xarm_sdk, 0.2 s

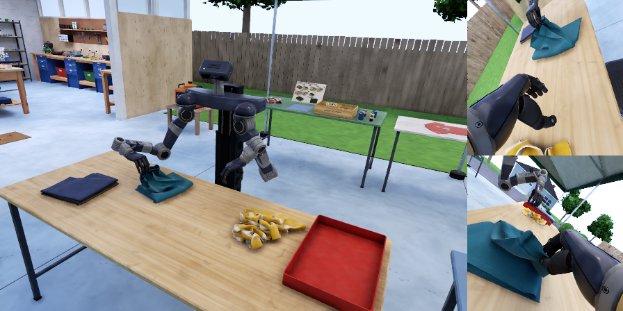R 451 -203 900, 3 51 -86, 5 86 51, 0, tips 17 44 122, 22 59 126, 4 55 125, -12 50 122, -28 51 109. L 330 290 936, 0 0 -100, -46 89 0, 57, tips 15 -11 124, 21 -83 126, 4 -83 125, -12 -84 122, -28 -85 109. Base. Camera 1528 967 1627, -81 -46 -37, -51 86 4
right.set_servo_cartesian([450.9, -202.7, 900.0, 149.1, 0.0, 177.0])
right.set_gripper_position(0)
right.move_thumb(17.1, 44.3, 122.2)
right.move_index(22.1, 58.9, 126.2)
right.move_middle(3.6, 55.2, 125.4)
right.move_ring(-12.4, 50.1, 121.6)
right.move_little(-27.8, 51.5, 109.0)
left.set_servo_cartesian([329.9, 289.9, 936.3, 179.7, 0.1, -152.5])
left.set_gripper_position(503)
left.move_thumb(14.9, -11.1, 124.4)
left.move_index(21.0, -82.7, 125.5)
left.move_middle(4.2, -83.1, 125.4)
left.move_ring(-12.3, -84.0, 121.8)
left.move_little(-27.8, -85.1, 108.9)
base.move(0.0, 0.0, 0.0)

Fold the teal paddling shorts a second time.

right.set_servo_cartesian([451.4, -202.4, 918.2, 143.9, 0.2, 177.0])
right.move_thumb(21.4, 78.6, 100.8)
right.move_index(19.1, 32.2, 113.6)
right.move_middle(4.5, 42.7, 118.9)
right.move_ring(-12.4, 49.9, 121.6)
right.move_little(-27.8, 51.4, 109.0)
left.set_servo_cartesian([329.8, 289.8, 936.2, 179.8, 0.0, -152.5])
left.move_thumb(15.0, -10.8, 124.5)
left.move_index(21.1, -82.1, 125.6)
left.move_middle(4.2, -82.9, 125.3)
left.move_ring(-12.4, -84.2, 121.8)
left.move_little(-27.8, -85.6, 108.8)
